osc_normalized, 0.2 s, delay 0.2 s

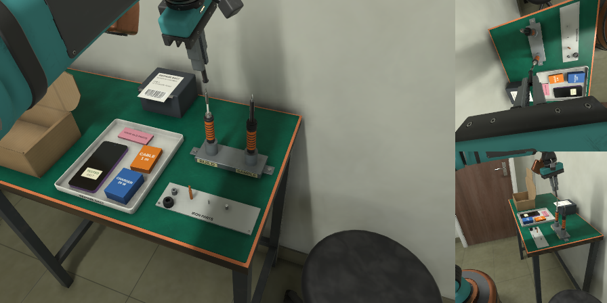R 753 -11 263, 20 -2 -98, -98 9 -20, 8. Camera 238 -217 582, 67 21 -71, 27 -96 -3

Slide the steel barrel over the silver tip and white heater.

[0.000, 0.001, -0.013, 0.000, 0.000, 0.000, 1.00]
